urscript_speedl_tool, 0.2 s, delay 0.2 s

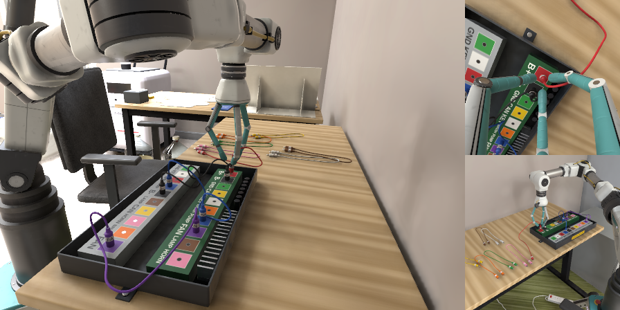R 3 266 672, 0 100 0, 97 0 -24, 23, tips 0 -18 199, 16 9 200, -16 9 199. Base. Camera 346, 1 36 93, 100 -2 0

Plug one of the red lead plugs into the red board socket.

speedl(in_tool([0.000, 0.000, 0.000, 0.00, 0.00, 0.00]), a=5)
rq_move(243)
set_thumb([0.000, 0.015, 0.001])
set_index([-0.020, -0.011, 0.000])
set_middle([0.012, -0.009, 0.000])
set_base([0.000, 0.000, 0.00])
